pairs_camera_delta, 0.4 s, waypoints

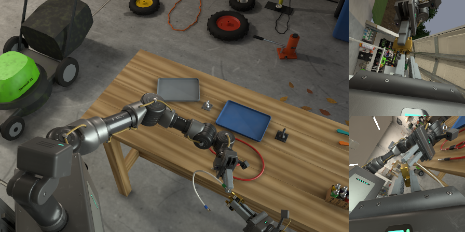R 204 290 1126, -67 -59 45, 58 -3 81, 16. L 183 240 1149, -3 65 -76, 22 -73 -64, 12. Camera 2046, -1 -60 -80

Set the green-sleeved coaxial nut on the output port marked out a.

R: position x=+0 y=+0 z=+0 grip=-16 | L: position x=+3 y=+1 z=-1 rotation rx=+0.0 ry=+0.3 rz=+0.4 grip=-12
